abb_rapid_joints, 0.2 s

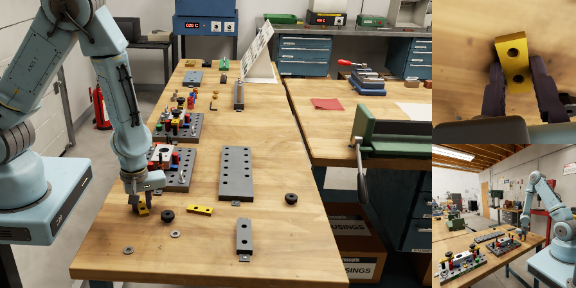R joints 12 33 12 142 -49 11 -74, 381 -11 2, 0 0 -100, 90 43 0, 25. Torso joints 569. Base. Camera 617 -812 600, -4 89 -45, 100 5 2
MoveAbsJ [12.5,32.6,12.4,141.7,-48.6,10.6,-74.3], vmax, fine, tool0;
g_MoveTo 24.5;
Set_torso [568.7];
Set_base [0.0,0.0,0.0];

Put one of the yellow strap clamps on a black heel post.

g_MoveTo 0.0;
Set_base [0.0,-0.1,0.0];
